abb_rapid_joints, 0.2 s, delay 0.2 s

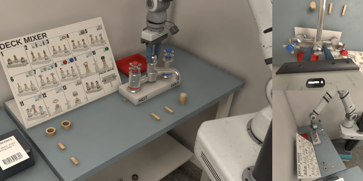R joints -23 32 103 0 44 168, 550 206 147, 0 0 -100, -56 83 0, 41. Torso joints 521. Camera -453 610 725, 78 -27 -57, -29 -95 4
MoveAbsJ [-22.8,32.3,103.4,0.2,44.4,168.5], vmax, fine, tool0;
g_MoveTo 40.8;
Set_torso [521.2];

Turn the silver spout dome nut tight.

MoveAbsJ [-22.8,32.4,103.4,0.2,44.4,146.8], vmax, fine, tool0;
